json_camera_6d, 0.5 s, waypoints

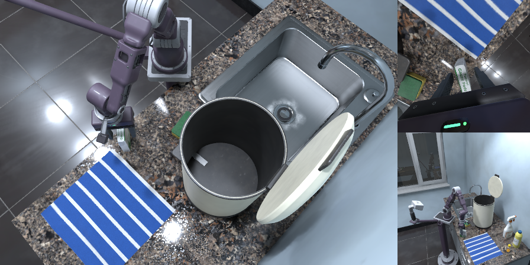R -243 4 1023, -2 36 93, -99 10 -6, 61. Camera 1038, 2 -36 -93
{"arm": {"position": [-0.243, 0.004, 1.023], "rotation": [0.115, 0.927, -0.357, -0.993, 0.100, -0.058], "gripper": 0.061}}

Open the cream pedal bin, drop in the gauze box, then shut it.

{"arm": {"position": [-0.244, 0.008, 1.032], "rotation": [0.115, 0.927, -0.357, -0.993, 0.100, -0.058], "gripper": 0.021}}
